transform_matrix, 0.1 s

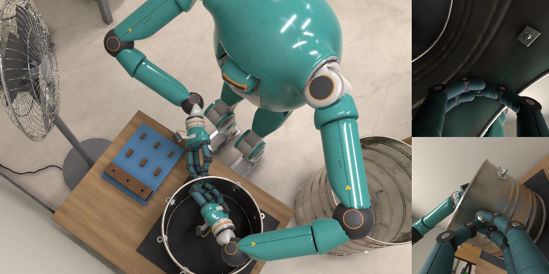R 413 143 136, 57 82 -3, 44 -34 -83, 0, tips 0 -3 143, 12 9 147, -12 0 144. L 436 158 134, -29 -88 -37, 46 -47 75, 2, tips 0 11 129, 12 -1 128, -12 -16 131. Base. Camera 644 344 1253, -27 -24 -93, -74 68 4
right matrix: 0.692 0.439 0.573 0.413 -0.465 -0.337 0.819 0.143 0.553 -0.833 -0.029 0.136; gripper: 0.000; thumb: 0.000 -0.003 0.143; index: 0.012 0.009 0.147; middle: -0.012 0.000 0.144
left matrix: 0.840 0.461 -0.287 0.436 -0.044 -0.469 -0.882 0.158 -0.541 0.753 -0.374 0.134; gripper: 0.002; thumb: 0.000 0.011 0.129; index: 0.012 -0.001 0.128; middle: -0.012 -0.016 0.131
base: 0.000 0.000 0.000

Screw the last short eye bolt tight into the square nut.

right matrix: 0.817 0.165 0.553 0.412 -0.529 -0.172 0.831 0.143 0.232 -0.971 -0.054 0.140; thumb: 0.000 0.018 0.130; index: 0.012 -0.013 0.136; middle: -0.012 -0.014 0.135
left matrix: 0.840 0.462 -0.286 0.435 -0.043 -0.469 -0.882 0.158 -0.542 0.753 -0.374 0.134; gripper: 0.000; thumb: 0.000 0.004 0.124; index: 0.012 -0.002 0.128; middle: -0.012 -0.006 0.127
